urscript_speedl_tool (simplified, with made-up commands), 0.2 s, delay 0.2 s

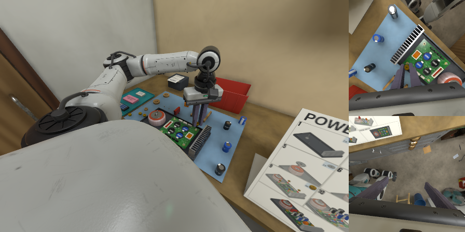R 397 223 -324, 0 100 0, 54 0 -84, 128. L 101 362 358, 0 100 0, -98 0 -21, 16. Base. Head 58 42. Camera 439, 0 67 74, 100 0 0

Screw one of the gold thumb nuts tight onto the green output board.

right: speedl(in_tool([0.000, 0.000, 0.000, 0.00, 0.00, 0.00]), a=5)
right: rq_move(0)
left: speedl(in_tool([0.001, 0.002, 0.002, 0.00, 0.00, 0.00]), a=5)
left: rq_move(255)
set_base([0.000, 0.000, 0.00])
set_head([0.00, 0.00])
